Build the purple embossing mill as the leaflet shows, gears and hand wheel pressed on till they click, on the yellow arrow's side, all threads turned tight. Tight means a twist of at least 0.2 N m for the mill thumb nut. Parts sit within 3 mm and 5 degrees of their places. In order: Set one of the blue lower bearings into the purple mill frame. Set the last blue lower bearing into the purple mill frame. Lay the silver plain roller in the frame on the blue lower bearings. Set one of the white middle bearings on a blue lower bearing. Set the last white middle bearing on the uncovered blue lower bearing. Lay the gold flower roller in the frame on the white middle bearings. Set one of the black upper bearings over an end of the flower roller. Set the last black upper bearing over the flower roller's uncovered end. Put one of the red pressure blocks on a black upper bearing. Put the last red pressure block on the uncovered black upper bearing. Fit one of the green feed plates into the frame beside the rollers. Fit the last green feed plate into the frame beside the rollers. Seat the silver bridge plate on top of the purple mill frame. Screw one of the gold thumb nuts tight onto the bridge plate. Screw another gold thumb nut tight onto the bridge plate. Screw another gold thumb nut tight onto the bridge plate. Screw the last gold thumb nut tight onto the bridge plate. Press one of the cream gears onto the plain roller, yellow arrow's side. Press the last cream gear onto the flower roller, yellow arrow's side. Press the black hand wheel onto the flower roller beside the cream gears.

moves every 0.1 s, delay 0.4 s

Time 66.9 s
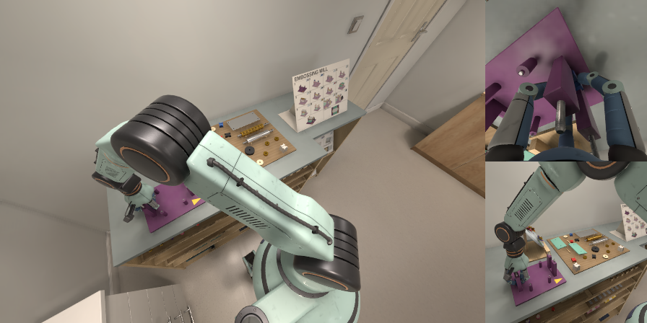C556 R406664309497600499412498548021t500487646i525514648m488507647e471546289

Ri502501499m496502500
Rm496502500
Rm497501500
hold
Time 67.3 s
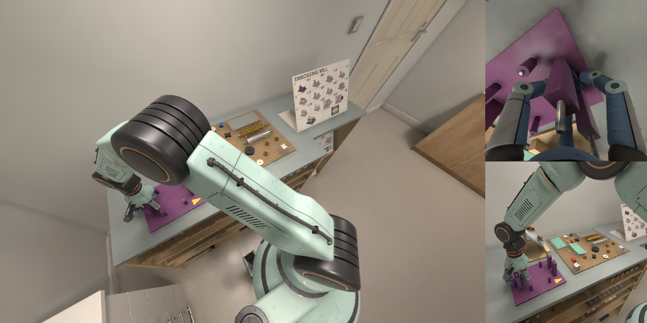C556 R406664309497600499412498548030t500482645i529517648m485509647e471546289

hold
R500489500
R500476500
R500464500
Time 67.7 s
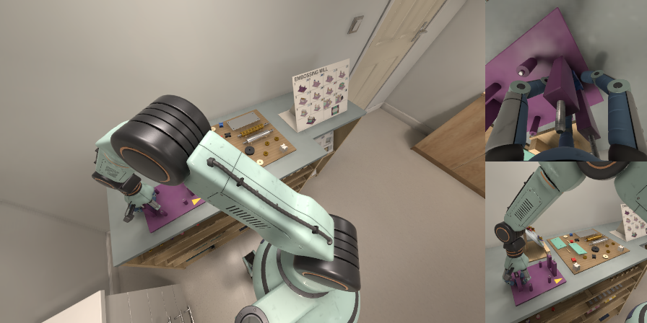C556 R406664309497600499412498548038t500477646i531517647m481511647e471546289

R501458501
R503454504
R506455510500501499500
R513466525501503499500
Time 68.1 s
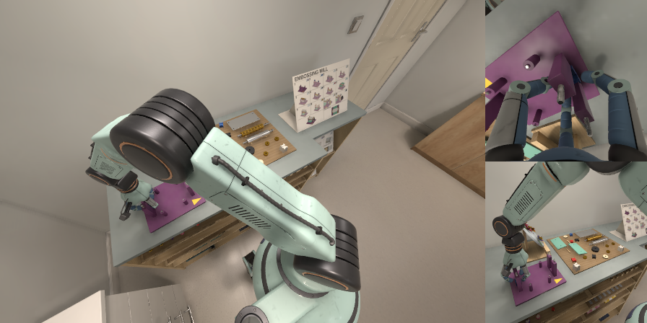C556 R406657309497600499412498548038t500477646i531518647m481511647e473543289

R521476541501504500500
R525479548501505500500
R525480548502505499500
R525482547503505499500
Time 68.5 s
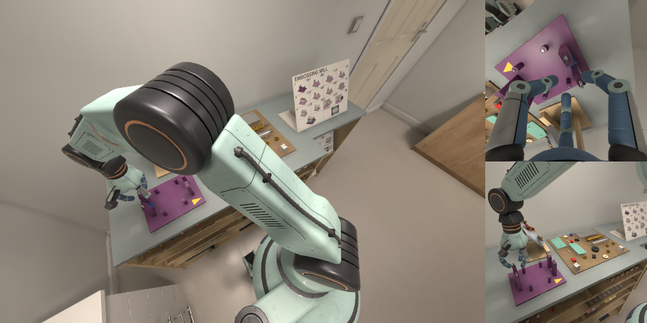C556 R407638312497600499413498549038t500477646i531518647m481511647e481534287

R525483547503505500500
R526487549502505500500
R526492550502505500500
R526496550503506500500
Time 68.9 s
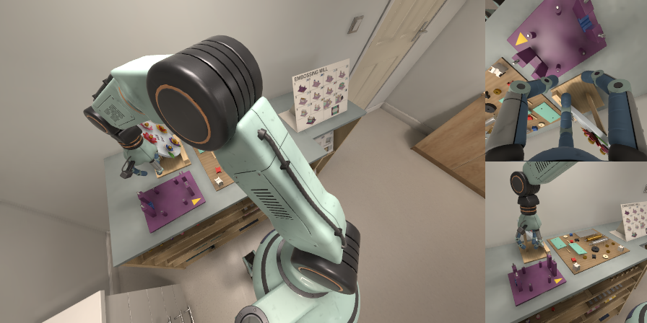C556 R418629333497600501417497555038t500477646i531518647m480511647e489530293

R526499550503506500500
R527500551503505499500
R527500551503505500500
R527500551503505500500
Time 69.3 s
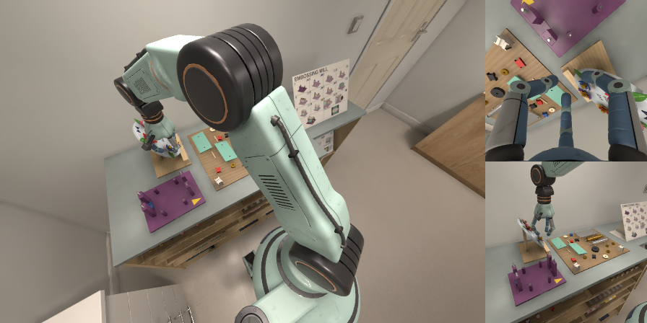C556 R430624355497600505421495561038t500477646i531518647m480511647e495529300

R527502550502505500500
R526506550503506500500
R525511550503506500500
R524519547503505501500
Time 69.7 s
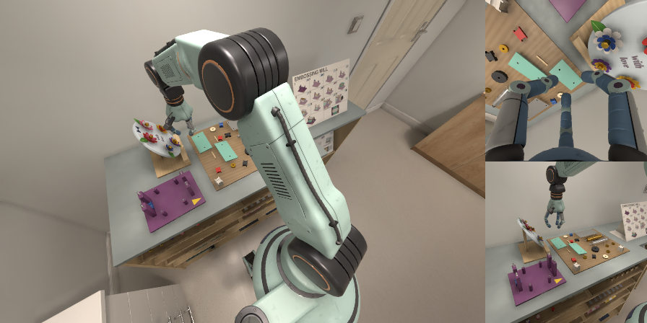C556 R442624377497600508427492567038t500477646i531518647m480511647e499533309

R523526544503504501500
R523529543503504500500
R523530543503504500500
R523531544502505501500
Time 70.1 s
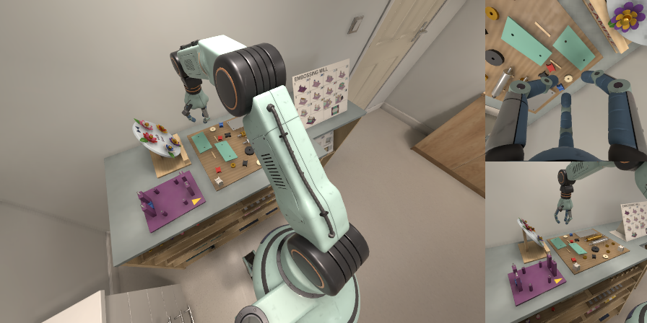C556 R454627399498599511433490573038t500477646i531518647m480511647e501541321

R521531542502505501500
R517530534503503501500
R512528524503502500500
R506524512
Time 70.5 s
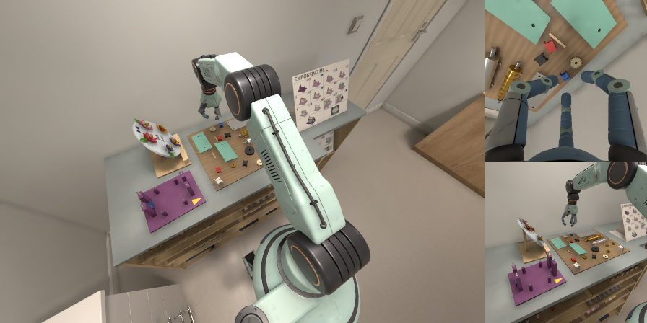C556 R465640419498599514437488577038t500477646i531518647m480511647e504554333

R501521504
R499511501
hold
R500500500
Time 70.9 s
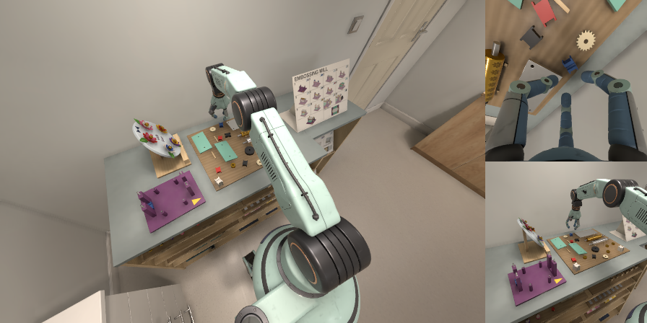C556 R472653432498599517441486580038t500477646i531518647m480511647e506572342

hold
Rt500504501i502501499m503498500
hold
Rt500504501i501501500
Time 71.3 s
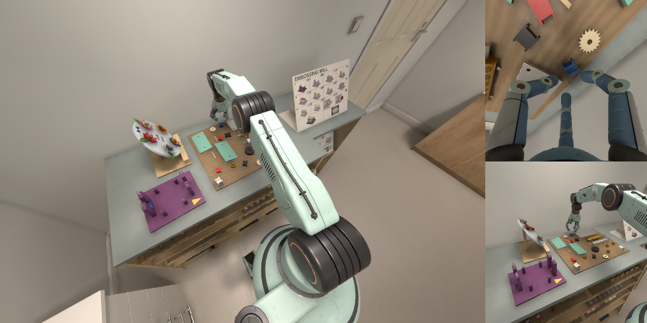C556 R472657432499599517441485580038t500477646i531518647m480511647e506576343

Rt500506499m503498500
Rm503498500
Rm503498500
Rm504498500
Rt500501500
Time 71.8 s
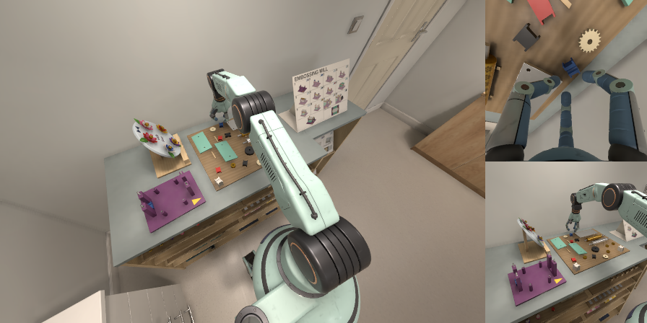C556 R472657432498598517441485580035t500481647i532518646m483510647e506576343

hold
hold
hold
R500509501500499500500
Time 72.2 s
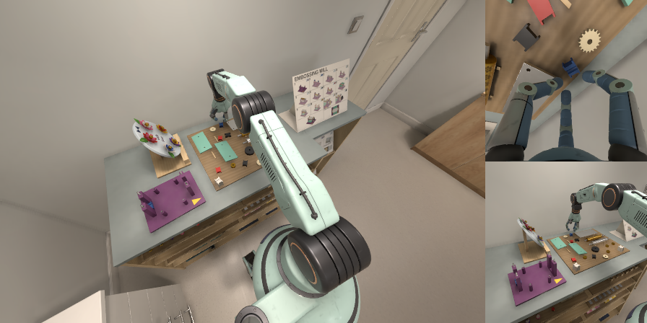C556 R472657432498598517441485580029t500486646i532519647m486508647e506576343

R500517503500497501500
R500520503
R500518501500499500500
R500516500
R500513500
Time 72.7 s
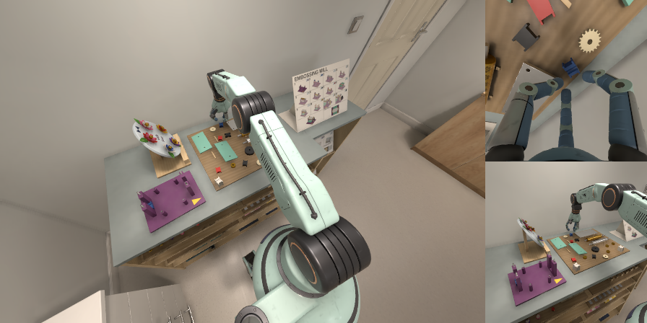C556 R472658432498598517441485579027t500487646i532519647m488507647e506577344

R500507500
R500502500
hold
hold
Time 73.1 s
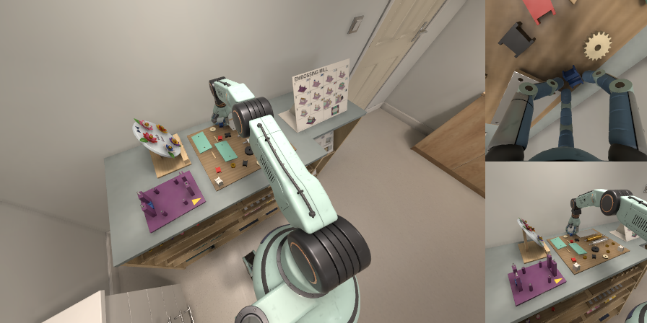C556 R472666433497598517439485578027t500487646i532519647m488507647e506582345

Ri496498501
hold
Ri496498500
Ri495497500
Ri495497499
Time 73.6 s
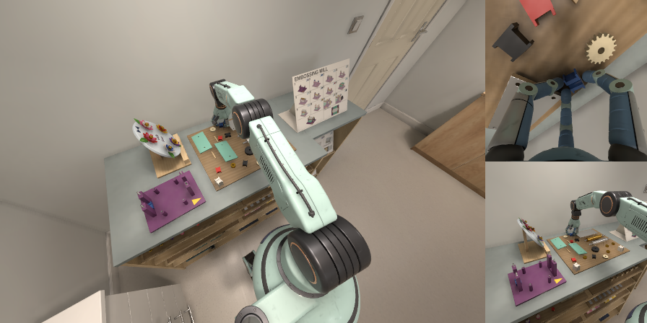C556 R472668433497598517439485578027t500487646i532519647m488507647e506583345

Ri495497500
Ri495497499
Ri495497499
Rt500500501i494496498m500500499
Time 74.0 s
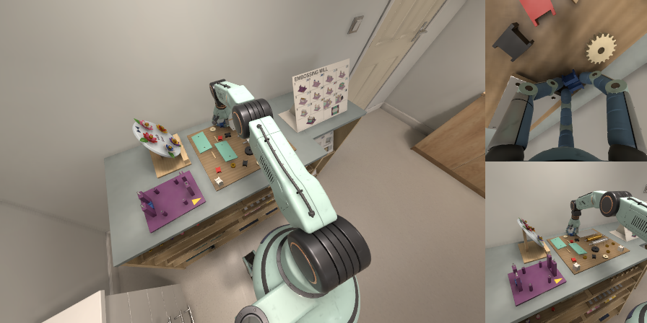C556 R472668433497598517439485578023t500487646i527516647m488507647e506583345

Ri493495498m501501499
hold
Rt500502499m502502499
R500500500m503503500
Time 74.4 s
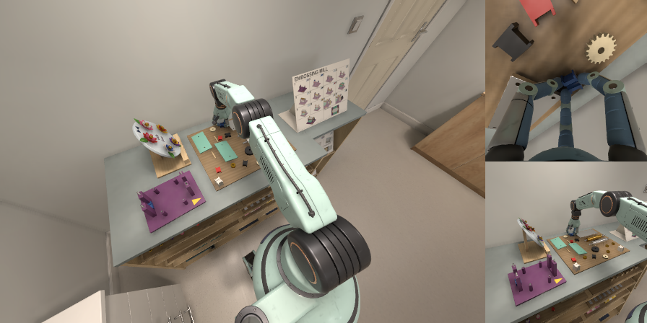C556 R472668433497598517439485578022t500486647i525515648m488506647e506583345

R500495500
R500489500
R500482500
R500479500
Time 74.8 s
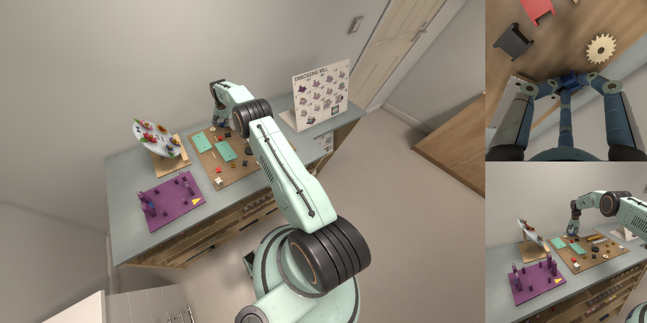C556 R472668433497598517439485578021t500486647i524514647m487506646e506583345

R500481500
R500485500
R500491500
hold
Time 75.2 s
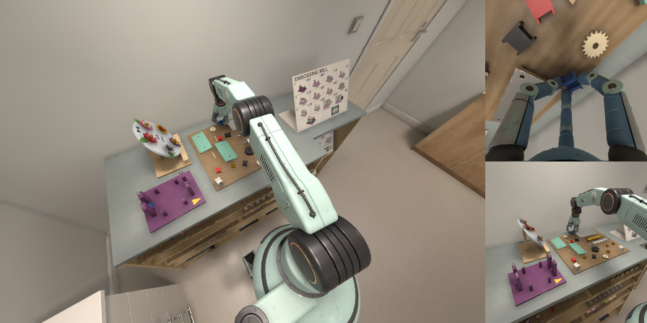C556 R472662433497598517439485578021t500487647i525514648m488507647e506580344

hold
hold
R497494491500499500500
R494488479500497500500
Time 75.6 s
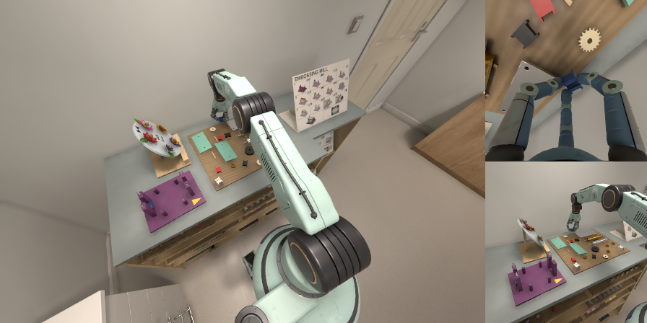C556 R472657433497598517439485578021t500487647i525514648m488507647e506577344

R490482465500496500500
R487480454499495500500
R486478449499494500500
R485477446499494500500
R485476446499494500500
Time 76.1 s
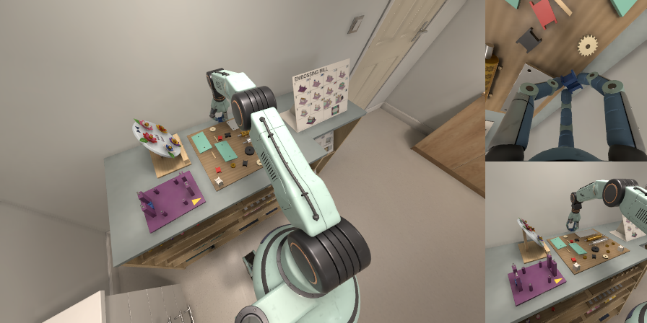C556 R470655429497598517437484576021t500487647i525514648m488507647e506569341

R485477446498493500500
R484479446498493500500
R484482445498494501500
R483487444499494501500
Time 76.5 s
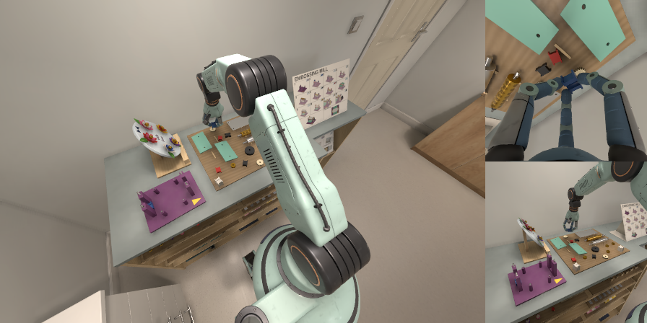C556 R465647410495598517432484572021t500487647i525514648m488507647e505546327

R483493443499493500500
R483498443498493500500
R483500442499493500500
R484500443499493500500
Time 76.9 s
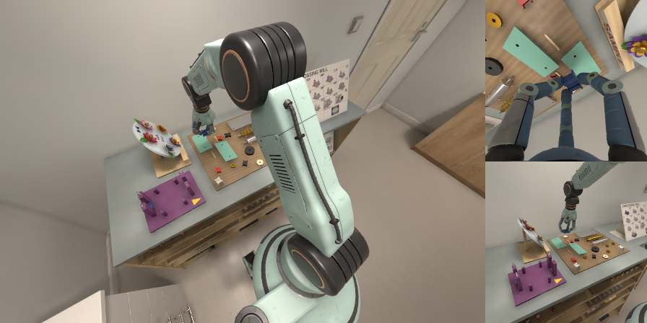C556 R457636383493598516425484564021t500487647i525514648m488507647e506531312

R484500443499494501500
R485500447499494501500
R486502454499494501500
R491509470
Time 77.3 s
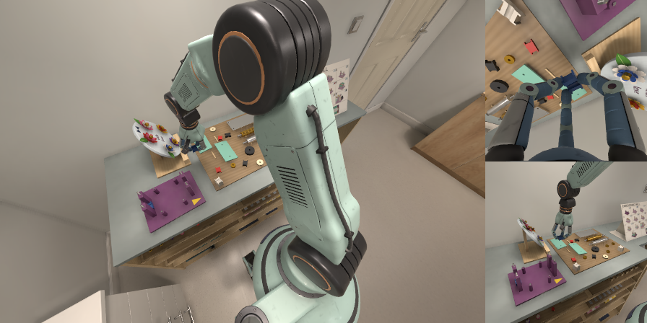C556 R449634358491598515418484556021t500487647i525514648m488507647e506522299

R496517487499499500500
R498520496
R499518500
R500511500
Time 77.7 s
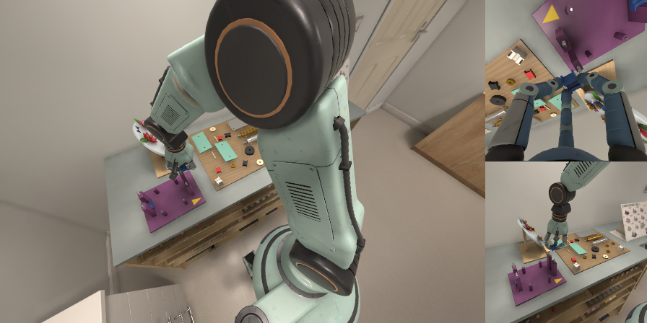C556 R443634334488598514414483548021t500487647i525514648m488507647e507518289

hold
hold
hold
hold
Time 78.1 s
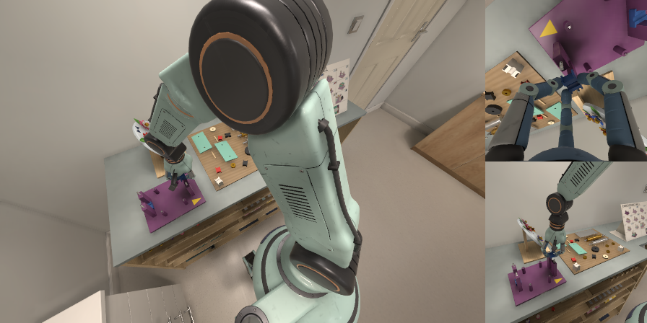C556 R442642331489598513413484547021t500487647i525514648m488507647e503520290

R501503500499499500500
R501505500
hold
R500501500
hold
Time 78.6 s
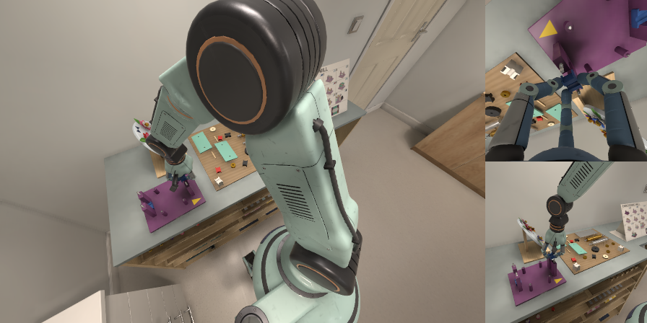C556 R442643331488598513413484547021t500487647i525514648m488507647e502520290

hold
hold
hold
R499501500500501500500
R499502500
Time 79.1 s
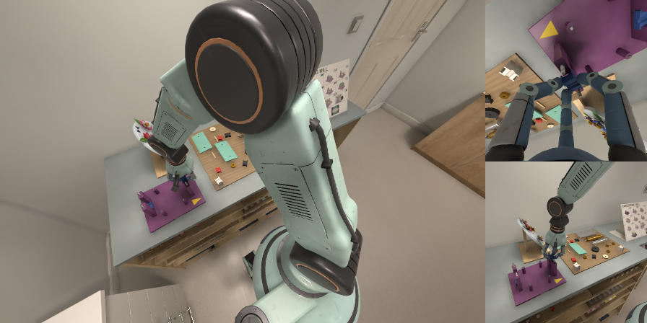C556 R442644331488599512413484546021t500487647i525514648m488507647e502521291

R500503500
R500504500
R500504500
R500504500
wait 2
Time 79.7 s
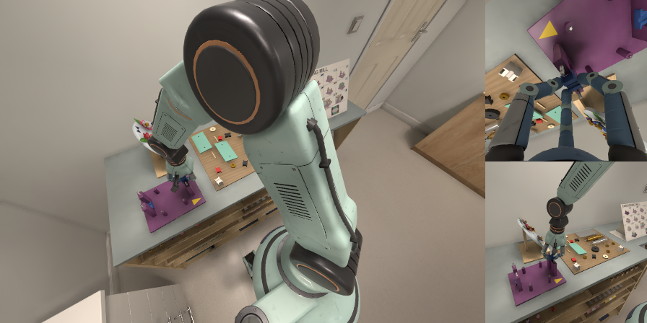C556 R442645331488599512413484547021t500487647i525514648m488507647e501521291

hold
hold
R500507500
R500514500
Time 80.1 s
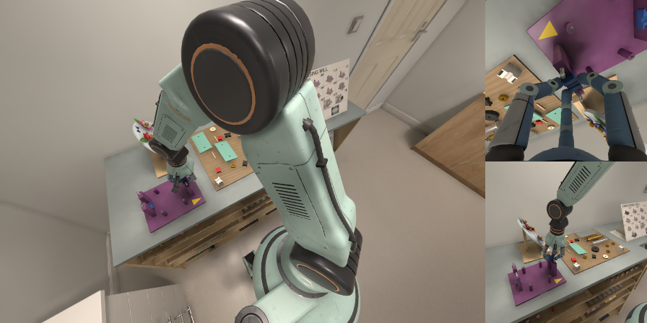C556 R442647331488599512413484547021t500487647i525514648m488508647e501522292

R500518500500500501500
R500518500
R500517500
R500518500500500501500
R501518500
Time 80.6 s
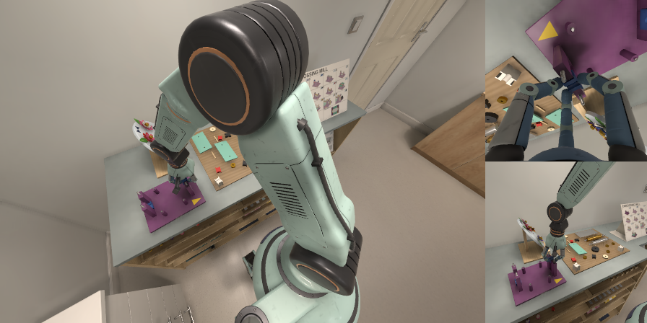C556 R442650331488599512413484547021t500487647i525514648m488508647e499523293

R500517500501500501500
R500513500
R500509499
R500505500
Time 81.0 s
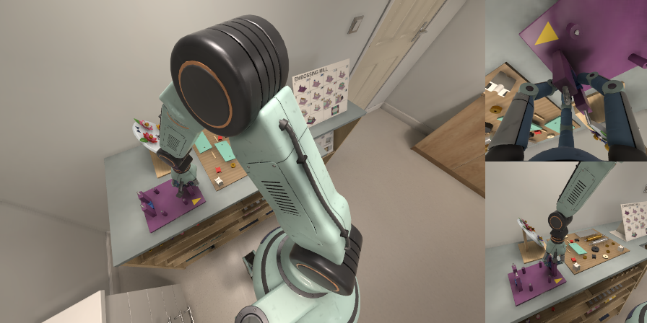C556 R442658331487598512413483547021t500487647i525514648m488508647e495527296

hold
R500500500
hold
Rt500496499i504503500m497502500
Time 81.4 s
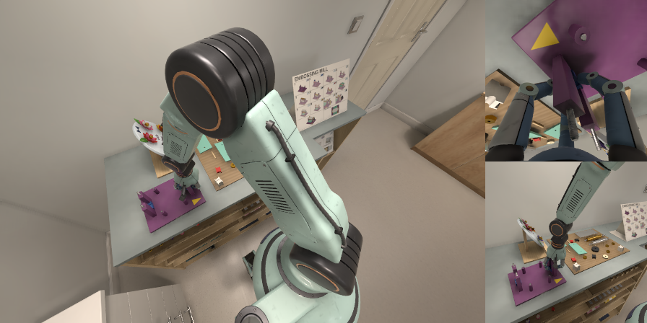C556 R442663331486598513414482547021t500487647i525514648m488508647e492530298

Ri504502500
Rt500496499
Rt500495500i504502500m497502500
Rt500494501m497502500
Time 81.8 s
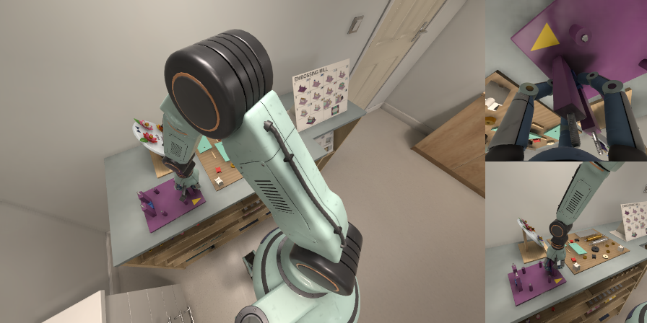C556 R442664331486598513414482547021t500487647i525514648m488508647e492530298

Ri502501499m496501500
Rm496501500
hold
hold
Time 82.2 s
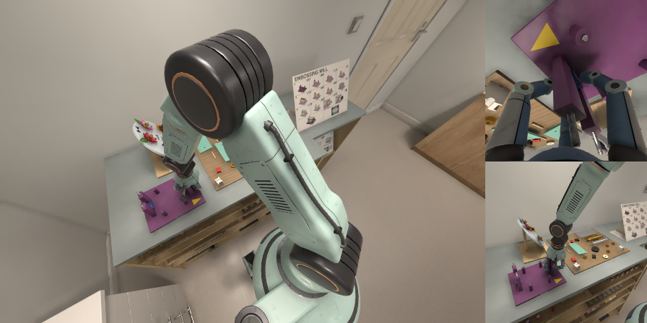C556 R442664331486598513414482547030t500482646i529516648m485510647e492530298

hold
R500488500
R500476500
R501465500
R501457500
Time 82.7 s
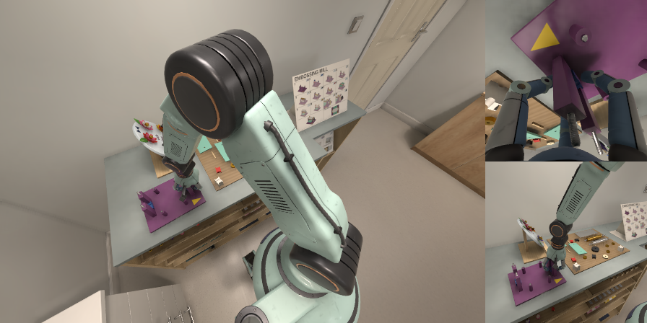C556 R442664331486598513414482547038t500477647i531517647m481511647e492530298

R503453503499501500500
R508454508499502500500
R517458518498503499500
R527465527498505499500
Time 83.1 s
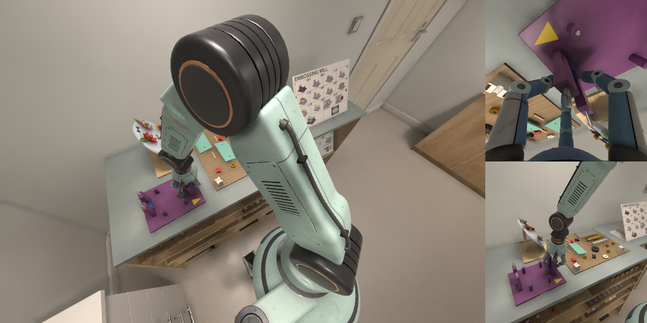C556 R442655331486598513414482547038t500477647i531517647m480511647e497525294

R534478535498507499500
R538490540497508498500
R539497542497508498500
R540500541498508498500
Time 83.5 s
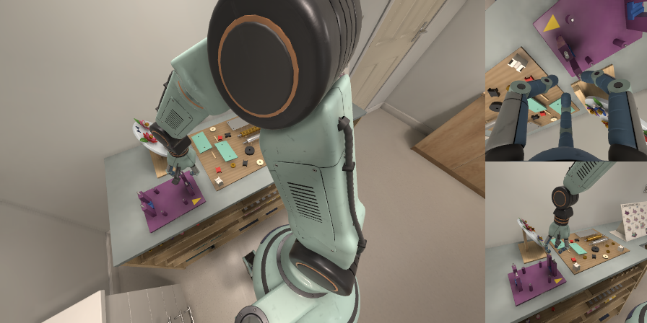C556 R446635335486598512415482550038t500477647i531517647m480511647e509517289

R540501541498508498500
R540501541498508498500
R540500541498509498500
R540500541498509497500
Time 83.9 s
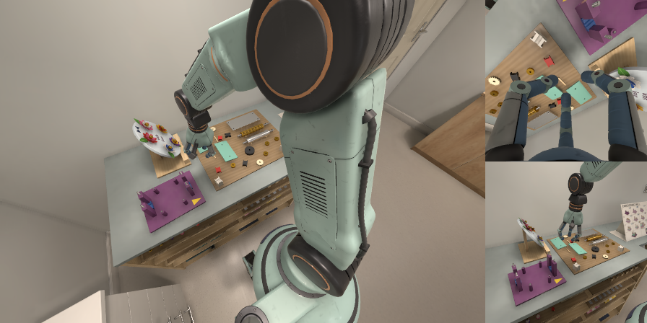C556 R462628351489599509421486560038t500477647i531517647m480511647e516515293

R539500541498508497500
R539500541498508498500
R540501541499508498500
R540502541499508497500
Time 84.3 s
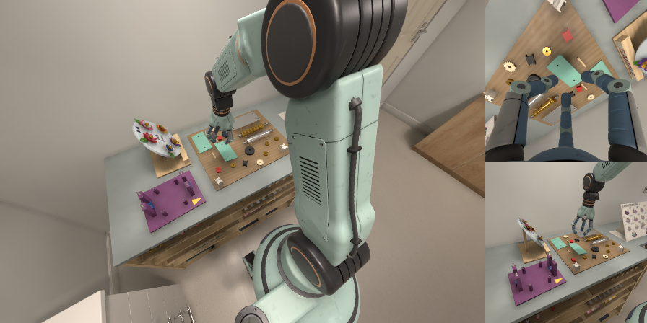C556 R480628369492599506429490570038t500477647i531517647m480511647e520518301

R538508539499508497500
R536517537499508498500
R531530532499506498500
R525541526499505498500
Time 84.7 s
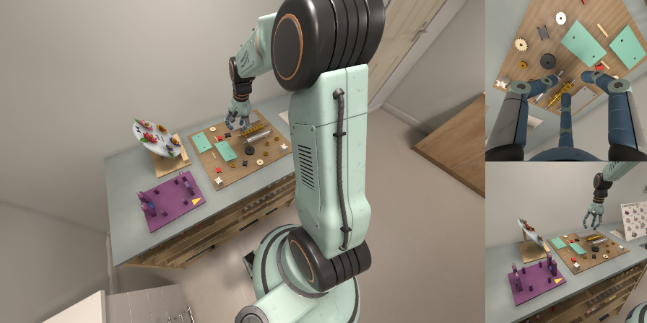C556 R498628387495600503438495578038t500477647i531517647m480511647e524524312

R517546518500504499500
R511543512
R506535506501501499500
R502524502
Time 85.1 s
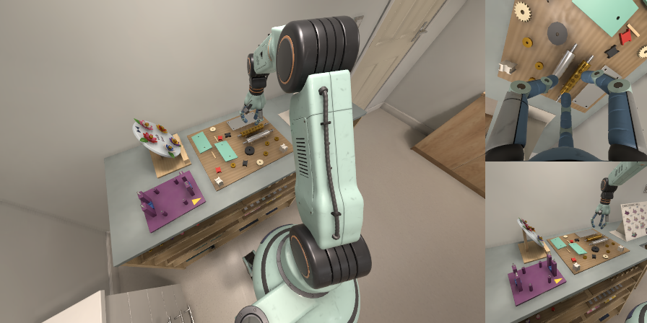C556 R514636403498600500447499585038t500477647i531517647m480511647e528534326

R499512500
hold
hold
hold
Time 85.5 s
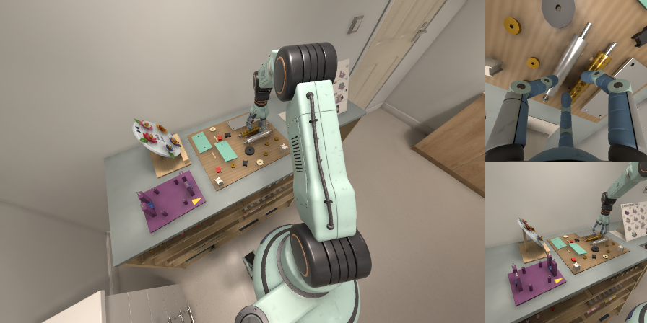C556 R520654409500600500450500587038t500477647i531517647m480511647e530545335

Rt500495499i502501499m497502499
hold
Rt500494500i501501500m497502500
Rt500493500m495503500
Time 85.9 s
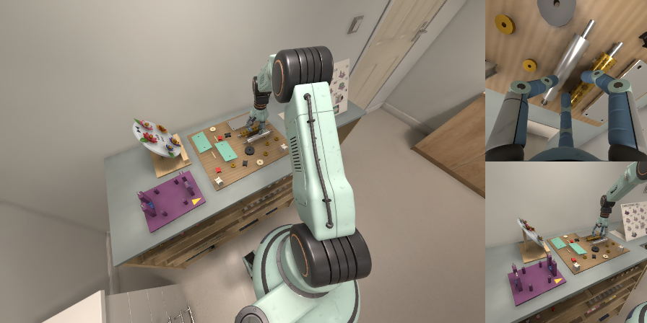C556 R520657409500600500450500587038t500477647i531517647m480511647e529547336

Rt500492501
Rt500492500m495503500
Rt500493500m495503500
Rm495503501
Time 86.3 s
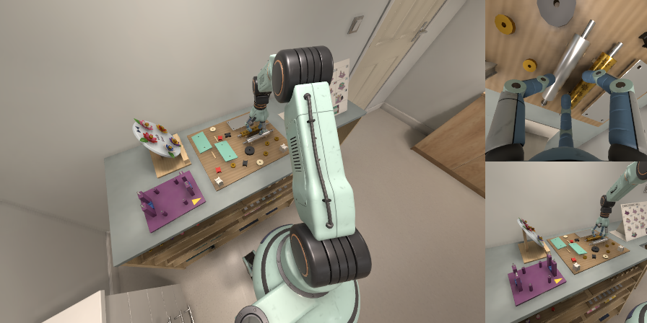C556 R520657409500600500450500587045t500471646i532518646m478513646e529547336

Rm495503500
hold
Rm498501500
hold
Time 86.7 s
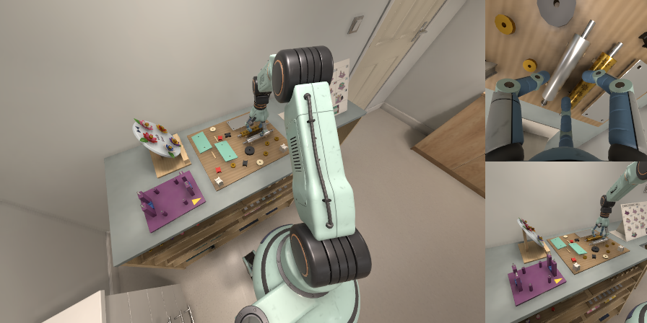C556 R520657409500600500450500587056t500462646i532518647m472516646e529547336

R500501500
R501509500
R501517501
R500519501
R500517500500499500500
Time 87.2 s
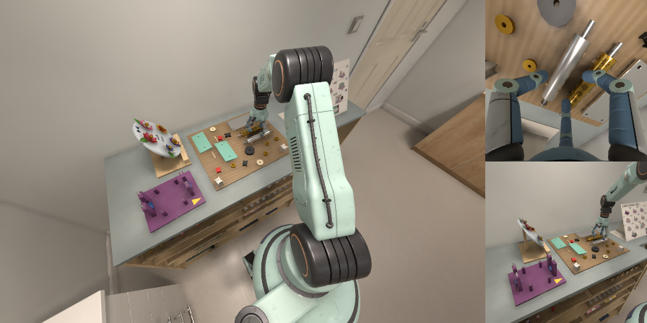C556 R520657409500600500450500587060t500460646i532518647m468519646e529547336

R500515500
R500513500
R500508500
hold
